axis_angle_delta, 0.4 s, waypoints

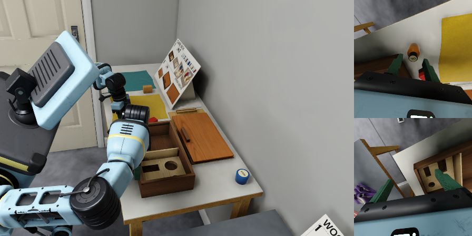R 479 -37 188, 0 0 -100, 0 100 0, 110. L 412 388 70, 18 -8 -98, 34 94 -1, 52. Base. Camera 493 -782 920, 12 81 -58, 99 -10 7

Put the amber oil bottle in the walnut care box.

left position: 0.0 0.0 -1.2; rotation: 0.60 -0.75 0.27 0.8
